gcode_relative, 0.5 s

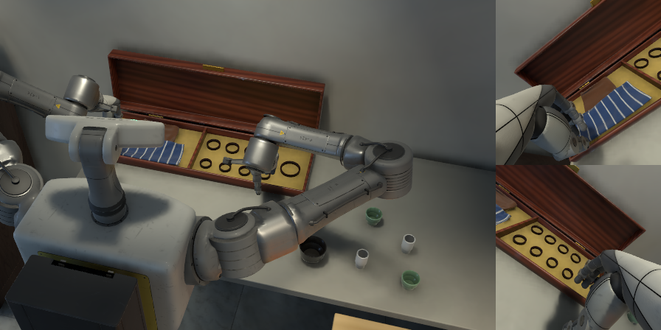R 558 -185 128, 0 1 -100, 100 1 0, 64, tips 12 11 134, 25 91 136, 6 92 135, -12 92 131. L 608 282 165, -9 0 -100, -100 -1 9, 9, tips 17 -38 135, 24 -63 135, 6 -63 136, -11 -64 132. Base. Camera -579 -409 1382, 68 16 -72, 24 -97 2

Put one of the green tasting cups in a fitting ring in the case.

T1 G91 G1 X1.1 Y0.3 Z-0.6 A0.0 B0.0 C0.0 S65.2
T2 G91 G1 X1.1 Y0.3 Z-0.9 A0.0 B0.0 C0.0 S8.8
M100 (base) -23.8 -53.1 0.0
